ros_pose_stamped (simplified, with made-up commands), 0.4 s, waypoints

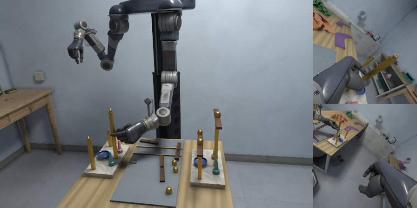R 332 -328 400, -1 -1 -100, 86 50 -1, 15, tips 15 26 124, 15 68 125, 6 43 74, -10 41 66, -21 39 59. L 529 239 150, 47 -85 -23, -86 -50 8, 3, tips 15 -33 124, 16 -57 126, 6 -45 63, -10 -43 56, -22 -41 51. Base. Camera 1044 996 605, -68 -65 -34, -67 74 -5
right_pose: {position: {x: 0.3317, y: -0.3285, z: 0.3999}, orientation: {x: -0.498, y: -0.867, z: 0.004, w: 0.001}}
right_gripper: {position: 0.0149}
right_thumb: {thumb_x: 0.0146, thumb_y: 0.0258, thumb_z: 0.1245}
right_index: {index_x: 0.0153, index_y: 0.0680, index_z: 0.1253}
right_middle: {middle_x: 0.0062, middle_y: 0.0432, middle_z: 0.0742}
right_ring: {ring_x: -0.0096, ring_y: 0.0405, ring_z: 0.0655}
right_little: {little_x: -0.0210, little_y: 0.0391, little_z: 0.0592}
left_pose: {position: {x: 0.5295, y: 0.2388, z: 0.1502}, orientation: {x: 0.693, y: -0.370, z: 0.521, w: 0.335}}
left_gripper: {position: 0.0028}
left_thumb: {thumb_x: 0.0147, thumb_y: -0.0332, thumb_z: 0.1245}
left_index: {index_x: 0.0158, index_y: -0.0569, index_z: 0.1262}
left_middle: {middle_x: 0.0064, middle_y: -0.0451, middle_z: 0.0631}
left_ring: {ring_x: -0.0103, ring_y: -0.0430, ring_z: 0.0562}
left_little: {little_x: -0.0217, little_y: -0.0415, little_z: 0.0512}
base: {forward: 0.0000, left: 0.0000, turn_left: 0.000}

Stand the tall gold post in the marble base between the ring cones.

right_pose: {position: {x: 0.3317, y: -0.3288, z: 0.3998}, orientation: {x: -0.498, y: -0.867, z: 0.004, w: 0.001}}
right_gripper: {position: 0.0150}
right_index: {index_x: 0.0152, index_y: 0.0676, index_z: 0.1253}
right_middle: {middle_x: 0.0061, middle_y: 0.0433, middle_z: 0.0745}
right_ring: {ring_x: -0.0097, ring_y: 0.0406, ring_z: 0.0650}
right_little: {little_x: -0.0215, little_y: 0.0391, little_z: 0.0586}
left_pose: {position: {x: 0.5295, y: 0.2394, z: 0.1472}, orientation: {x: 0.693, y: -0.370, z: 0.521, w: 0.335}}
left_gripper: {position: 0.0000}
left_thumb: {thumb_x: 0.0159, thumb_y: -0.0470, thumb_z: 0.1204}
left_index: {index_x: 0.0179, index_y: -0.0427, index_z: 0.1206}
left_middle: {middle_x: 0.0064, middle_y: -0.0451, middle_z: 0.0630}
left_ring: {ring_x: -0.0105, ring_y: -0.0433, ring_z: 0.0561}
left_little: {little_x: -0.0212, little_y: -0.0414, little_z: 0.0511}
